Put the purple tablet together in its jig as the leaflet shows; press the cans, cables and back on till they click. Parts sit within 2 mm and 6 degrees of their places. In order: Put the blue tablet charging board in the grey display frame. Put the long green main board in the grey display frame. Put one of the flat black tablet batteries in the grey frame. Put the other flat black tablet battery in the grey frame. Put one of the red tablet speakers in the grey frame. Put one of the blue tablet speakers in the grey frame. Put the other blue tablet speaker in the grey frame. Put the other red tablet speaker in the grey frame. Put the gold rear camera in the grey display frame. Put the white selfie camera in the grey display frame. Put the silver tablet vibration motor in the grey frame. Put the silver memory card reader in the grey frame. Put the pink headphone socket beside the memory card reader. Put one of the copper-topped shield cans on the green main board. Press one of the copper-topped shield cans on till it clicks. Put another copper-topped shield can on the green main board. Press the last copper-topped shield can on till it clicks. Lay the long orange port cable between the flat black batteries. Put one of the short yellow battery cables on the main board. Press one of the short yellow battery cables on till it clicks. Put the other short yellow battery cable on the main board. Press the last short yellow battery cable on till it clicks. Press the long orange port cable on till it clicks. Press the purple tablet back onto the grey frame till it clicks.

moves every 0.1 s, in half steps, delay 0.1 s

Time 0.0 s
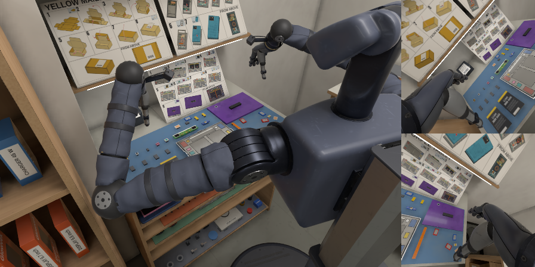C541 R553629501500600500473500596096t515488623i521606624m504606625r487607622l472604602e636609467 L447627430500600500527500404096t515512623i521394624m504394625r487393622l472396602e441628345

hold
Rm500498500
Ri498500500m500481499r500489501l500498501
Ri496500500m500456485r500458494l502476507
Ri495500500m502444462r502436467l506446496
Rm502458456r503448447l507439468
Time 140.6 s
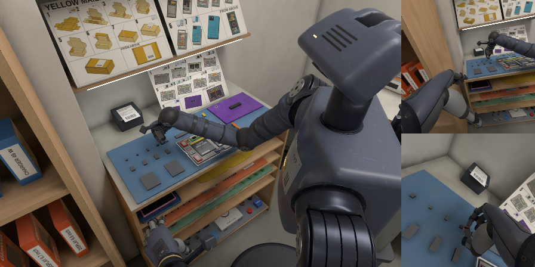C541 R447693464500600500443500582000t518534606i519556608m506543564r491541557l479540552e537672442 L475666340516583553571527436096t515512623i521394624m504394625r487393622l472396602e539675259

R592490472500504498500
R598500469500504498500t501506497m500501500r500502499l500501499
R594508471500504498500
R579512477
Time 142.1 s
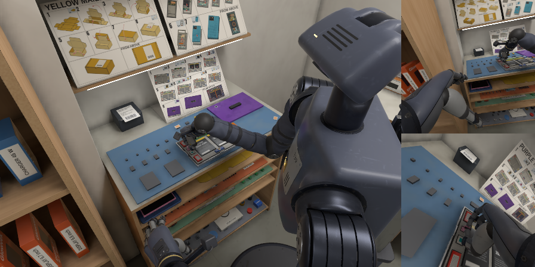C541 R479693455501600500446500584001t518534606i519556608m506545563r490543556l478542551e564682440 L475665340516583553571527436096t515512623i521394624m504394625r487393622l472396602e539674259

R500514500500514502500
R500514500
R500510500500502500500
R500508502
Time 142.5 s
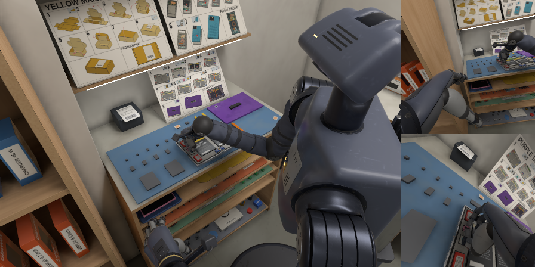C541 R479696455500600500451500587001t518534606i519556608m506545563r490543556l478542551e564683438 L475666340516583553571527436096t515512623i521394624m504394625r487393622l472396602e539674259

R500506500t500505498i500496498
R500504500t500502499i500499499
Rt500499500i500501500
Rt500497500i500502500
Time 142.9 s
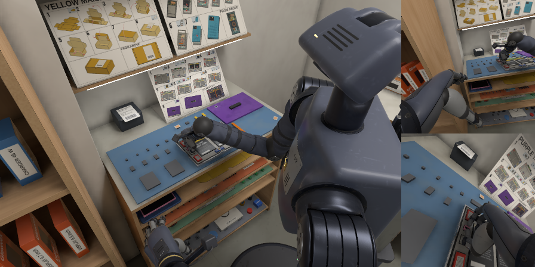C541 R479696455500600500451500587001t517534606i519556608m506545563r490543556l478542551e564683438 L475665340516583553571527436096t515512623i521394624m504394625r487393622l472396602e539674259

Ri500503500
Rt500499500
hold
hold
R500494502
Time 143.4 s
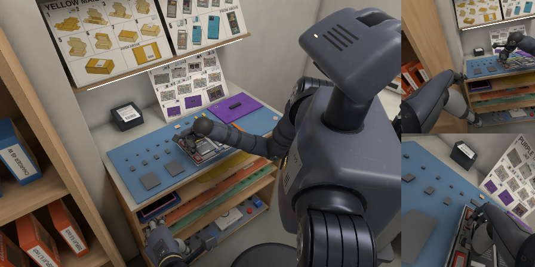C541 R479697455500600500451500587004t517532606i519558607m506545563r490543556l478542551e564683438 L475665340516583553571527436096t515512623i521394624m504394625r487393622l472396602e539674259

R498486506t500496500i499508501m500500501r500500501l500500501e491496511
R490480527t500495501i499509501m500499505r500498504l500499503e486490523
R483480551500496500500t500496500i499506500m500500506r500499503l501497504
R479482572500494500500m500500506r500498506l500499504
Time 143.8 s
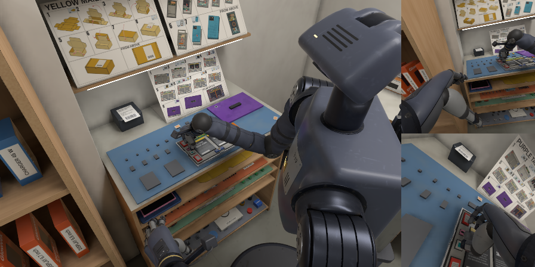C541 R478694459500600500451500587012t517528607i518566608m506544566r490542558l478541552e563682440 L475665340516583553571527436096t515512623i521394624m504394625r487393622l472396602e539674259

R474484582500494500500m500500506r500499505l500499502
R472490584500494500500m500499505r500500504l500500502
R474498584500494500500r500500502
R474504584500494502500r500500502l501500502
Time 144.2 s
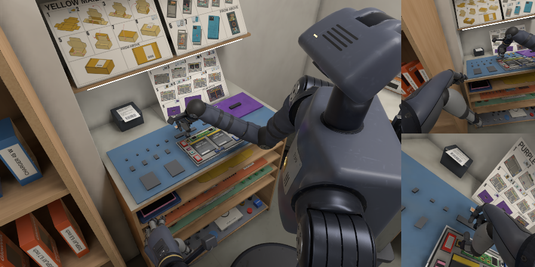C541 R472691477501600500447501585012t517528606i518566608m506544573r490541564l478539556e558677448 L475665340516583553571527436096t515512623i521394624m504394625r487393622l472396602e539674259

R476508582500494502500
R479510570r500500502l500500502
R484510553500498502500l500500502
R490506533m500500501
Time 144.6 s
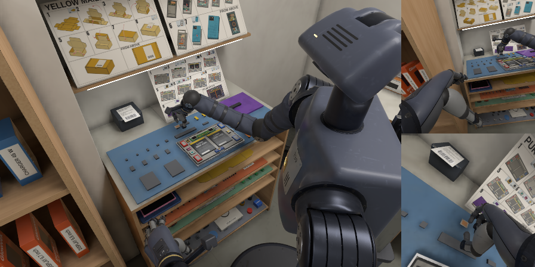C541 R466693494500600499444501583012t517528606i518566608m506544574r490540566l478539558e554672456 L475665340516583553571527436096t515512623i521394624m504394625r487393622l472396602e539674259

R495504516502498500500
R497500508
R500500502
hold
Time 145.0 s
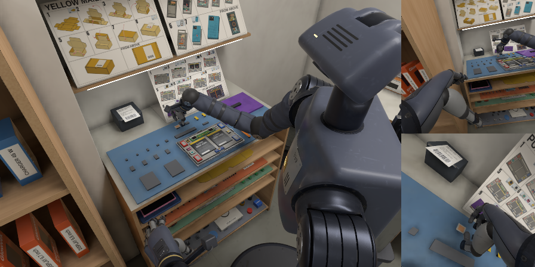C541 R465694497500600500443500582012t517528606i518566608m506544575r490540566l478539559e553671457 L475665340516583553571527436096t515512623i521394624m504394625r487393622l472396602e539674259

hold
hold
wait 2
R494512496
R489524493
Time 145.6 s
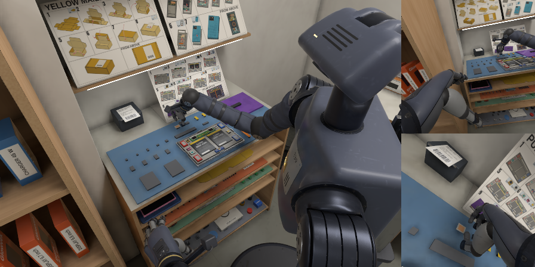C541 R465694496500600500443500582012t517528606i518566608m506544575r490540566l478539559e553671457 L475665340516583553571527436096t515512623i521394624m504394625r487393622l472396602e539674259

R492524495
R496520498
R500512500
R500504500
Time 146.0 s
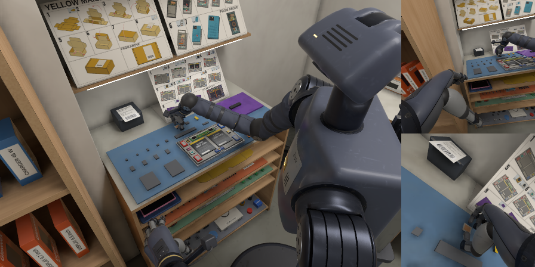C541 R464699496500600500443500582012t517528606i518566608m506544575r490540566l478539559e553672455 L475665340516583553571527436096t515512623i521394624m504394625r487393622l472396602e539674259

hold
R500500500
Rt500504500i500496500
Rt500505500i500495500
Ri500495500
Ri500495500
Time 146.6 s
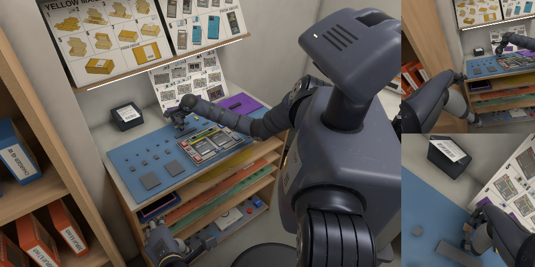C541 R464699496500600500443500582007t517531606i518563608m506544575r490540566l478539559e553672455 L475665340516583553571527436096t515512623i521394624m504394625r487393622l472396602e539674259

Rt500499500i500499500
Rt500499499i500498498m500500499r500500499
Rt501502498i501496497m500500497r500500497l500500497
Rt501504498i501495498l501500497
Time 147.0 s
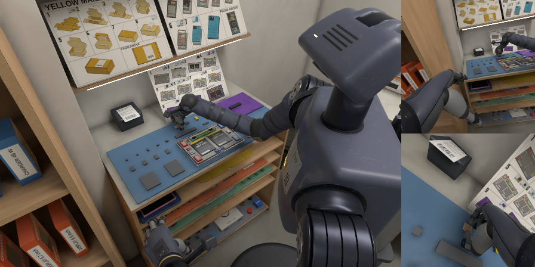C541 R464699496500600500443500582007t517531606i518561608m507544574r490540566l478539559e553672455 L475665340516583553571527436096t515512623i521394624m504394625r487393622l472396602e539674259

Rm500500497r500500497
Rm500500497r500500497l501501498
Rm500500497r500500497l501501498
Rm500500497r500500497l500500498
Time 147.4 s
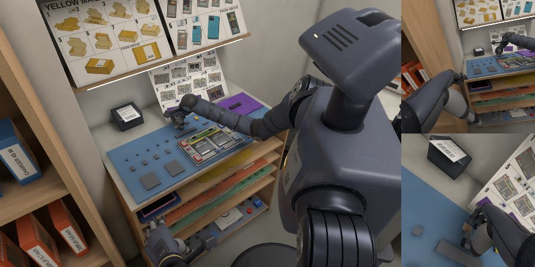C541 R464699496500600500443500582006t518531606i518561608m507544570r490540562l479540556e553672455 L475665340516583553571527436096t515512623i521394624m504394625r487393622l472396602e539674259

Rm500500497r500500497l500500498
R500500500
R500494500m500500497r500501497l500501498
R500486500
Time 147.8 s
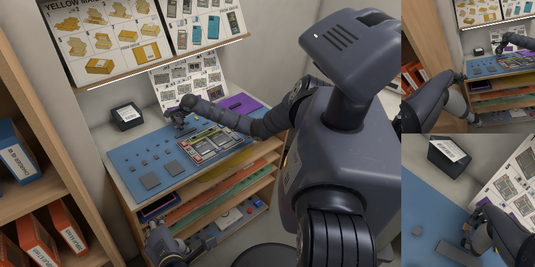C541 R464699496500600500443500582006t518532606i518561608m507544567r490540559l479540553e553672455 L475665340516583553571527436096t515512623i521394624m504394625r487393622l472396602e539674259

R500480500t499503498m500500497l500501498
R504478496i501494497m500501498r499501499
R519478479
R533478460500502500500e530510498
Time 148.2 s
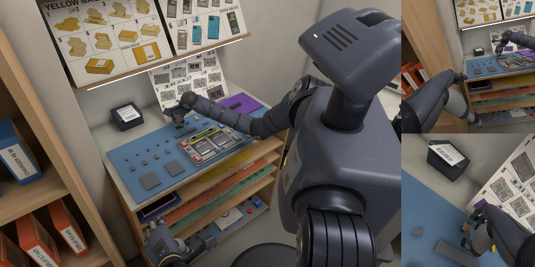C541 R464695495500600500443500582006t518532606i518561608m507544563r490542557l478541551e554672455 L475666340516583553571527436096t515512623i521394624m504394625r487393622l472396602e539674259

R544482447r500501499
R550490442498504500500
R550500440
R548506441500504498500
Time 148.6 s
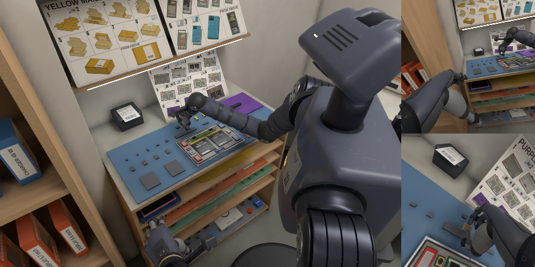C541 R474691483499600500445500583006t518532606i518561608m507545563r490542556l478541551e563676452 L475665340516583553571527436096t515512623i521394624m504394625r487393622l472396602e539674259

R543508449
R535510459
R522508472498502500500
R511504485
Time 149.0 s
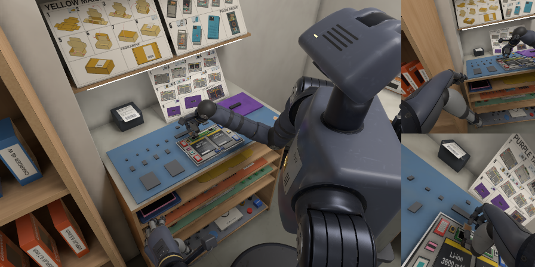C541 R483693474500600500446500584006t518532606i518561608m507545563r490542556l478541551e569679449 L475665340516583553571527436096t515512623i521394624m504394625r487393622l472396602e539674259

R506502494
R502502498
hold
hold
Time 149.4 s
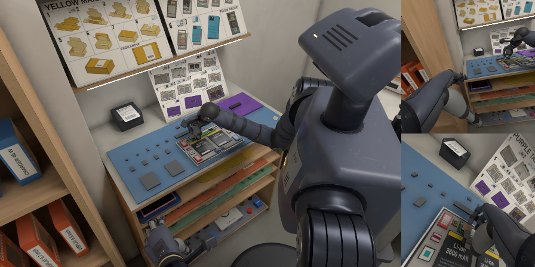C541 R484694472500600499447500585006t518532606i518561608m507545563r490542556l478541551e571680447 L475665340516583553571527436096t515512623i521394624m504394625r487393622l472396602e539674259

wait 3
R500504500500502500500
R502508498502504500500
R502510498
R500508500
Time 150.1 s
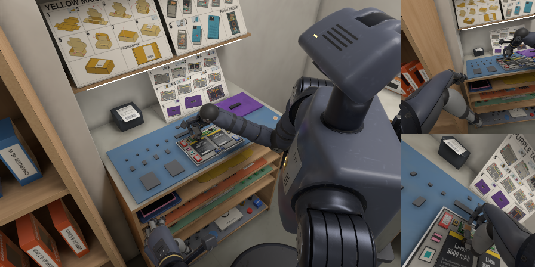C541 R484695471500600500448500586006t518532606i518561608m507545563r490542556l478541551e571680447 L475666340516583553571527436096t515512623i521394624m504394625r487393622l472396602e539674259

R500506500
Rt500502499i501496498
Rt500501499i500498499
Rt500499500i500501500
